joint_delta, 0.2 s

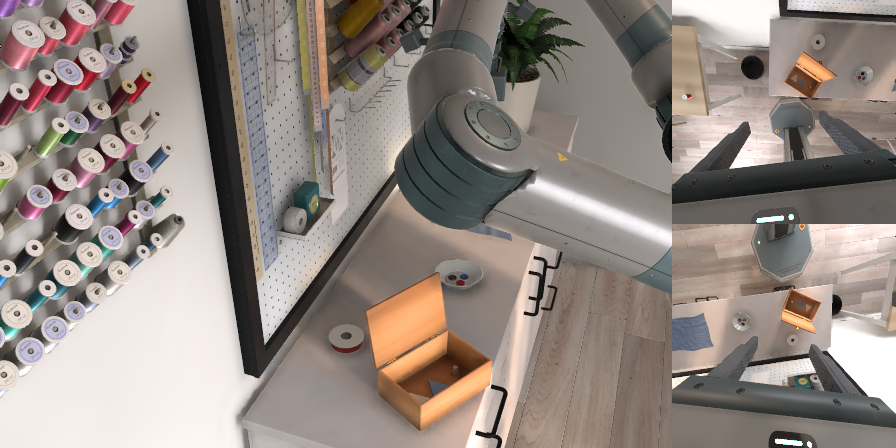R joints 138 47 -109 120 -58 86 -86, 467 -222 544, 8 4 -100, 45 89 8, 95. L joints 118 22 -80 111 122 -98 94, 441 39 560, 0 0 -100, 0 -100 0, 128. Torso joints 823. Camera 408 967 1059, 20 -82 -53, -98 -21 -5

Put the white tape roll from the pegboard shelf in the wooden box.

R481477467481447446595493 L500500500501500501500500
